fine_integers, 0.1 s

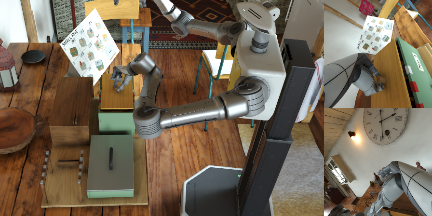R 605 -223 571, -16 92 -37, 96 23 18, 104, tips 9 -10 133, 25 112 135, 7 113 135, -11 113 131. L 648 -65 205, 36 24 -90, -61 80 -3, 7, tips 16 -34 134, 17 -65 135, 7 -48 68, -11 -46 60. Base. Camera 381 1365 1379, 2 -75 -67, -99 -9 6
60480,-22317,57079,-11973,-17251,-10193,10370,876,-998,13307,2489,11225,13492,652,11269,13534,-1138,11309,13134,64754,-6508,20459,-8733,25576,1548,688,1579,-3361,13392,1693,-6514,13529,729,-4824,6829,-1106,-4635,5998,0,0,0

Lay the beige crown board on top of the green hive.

60447,-22317,57095,-11979,-17269,-10190,10370,877,-993,13308,2491,11221,13493,655,11266,13535,-1140,11305,13136,64721,-6476,20492,-8708,25579,1647,0,1681,-4563,13074,1942,-5298,13160,723,-4772,6867,-1104,-4582,6022,-12,19,3
